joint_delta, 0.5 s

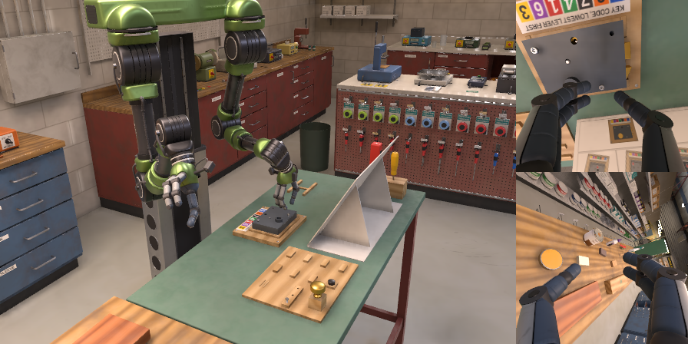R joints 15 -1 142 0 -108 41, 500 -395 1259, 69 -62 -38, 0 -52 85, 60, tips 0 -39 145, 12 38 146, -12 38 146. L joints -12 -34 127 -39 -101 -83, 246 255 964, 0 0 -100, 0 100 0, 33, tips 0 26 146, 12 -24 147, -12 -24 147. Torso joints 796. Base. Camera 1337 -963 1760, -66 65 -38, 71 71 -3

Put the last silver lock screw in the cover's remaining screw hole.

R500500500500500500501t500499500i500500500m500501501 L500500500500500500593t500548499i500451500m500450500
